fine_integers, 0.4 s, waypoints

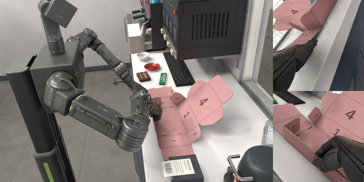R 434 11 936, -17 33 -93, 97 22 -10, 0, tips 13 35 103, 17 46 104, 4 45 104, -11 43 102, -23 44 92. L 375 269 883, 3 -2 -100, -81 58 -4, 24, tips 47 -87 63, 22 -118 84, 3 -129 86, -15 -121 82, -34 -103 72. Base. Camera 315 -1042 1725, 4 86 -51, 99 -10 -8
43394,1096,93586,-17537,-21629,-2113,0,1324,3474,10308,1699,4602,10423,427,4513,10436,-1053,4279,10153,-2315,4447,9182,37453,26870,88338,-14273,27801,-516,2383,4675,-8693,6256,2221,-11814,8449,316,-12857,8604,-1460,-12077,8241,-3357,-10314,7183,0,0,0

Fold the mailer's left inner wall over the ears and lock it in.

42657,1040,92165,-17767,-22298,-3064,0,1756,5834,9086,1657,3548,10004,413,3999,10097,-1042,4147,10091,-2307,4444,9183,38856,27588,91252,-11283,29062,-1288,2390,4675,-8690,6258,2285,-12039,8138,343,-12924,8517,-1438,-12149,8154,-3354,-10313,7185,0,-8,0
